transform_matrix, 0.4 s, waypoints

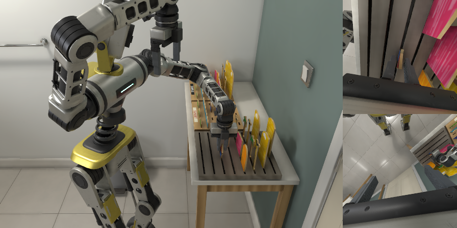R 279 1 558, 0 0 -100, 0 100 0, 110. L 396 274 75, 0 0 -100, 88 48 0, 19. Base. Camera 711 -759 927, -41 74 -54, 88 48 -1
right matrix: -1.000 0.000 0.000 0.279 0.000 1.000 0.000 0.001 0.000 0.000 -1.000 0.558; gripper: 0.110
left matrix: -0.475 0.880 -0.001 0.396 0.880 0.475 0.000 0.274 0.000 -0.001 -1.000 0.075; gripper: 0.019
base: 0.000 0.000 0.000

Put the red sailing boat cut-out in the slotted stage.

left matrix: -0.475 0.880 0.000 0.396 0.880 0.475 -0.001 0.274 -0.001 0.000 -1.000 0.068
